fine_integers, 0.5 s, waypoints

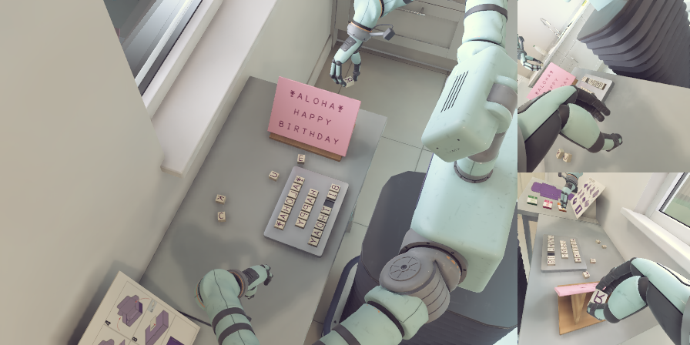R 352 -337 190, -29 27 -92, 69 73 0, 21, tips 13 22 104, 18 55 105, 3 56 105. L 365 262 117, 0 0 -100, 34 94 0, 32, tips 13 -17 104, 18 -61 105, 3 -62 105. Base. Camera 134 608 1403, 24 -43 -87, -92 -39 -6
35160,-33683,19003,-10185,-25640,-2042,2112,1276,2175,10441,1762,5489,10514,298,5607,10528,36483,26156,11712,5464,30926,70,3173,1275,-1729,10449,1773,-6146,10533,319,-6176,10513,0,0,0

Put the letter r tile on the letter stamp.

32823,-21471,18247,2378,-27180,520,617,1265,2602,10388,1748,5162,10440,299,5516,10507,36527,26175,11716,5466,30928,51,3187,1290,-1716,10449,1777,-6120,10535,320,-6228,10510,15,9,-1
